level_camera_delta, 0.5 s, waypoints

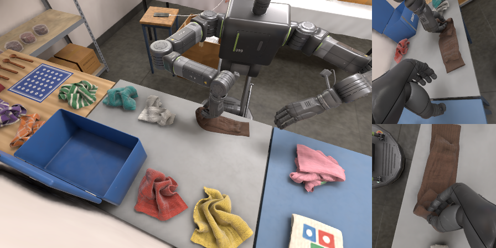R 96 657 519, -51 71 49, 51 71 -50, 1, tips 15 38 124, 21 55 125, 4 55 126, -13 49 122, -27 50 109. L 408 587 398, 0 100 0, 100 0 1, 55, tips 14 -12 125, 21 -82 125, 4 -82 126, -13 -82 122, -28 -85 109. Base. Camera 1514, 0 84 54, 100 0 0

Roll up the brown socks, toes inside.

R492512507504500504499t501509497i499494498m500497499r500501500l500500500 L500500500500500500501t500500500i500500500m500500500r500499500l500500500 B500500500
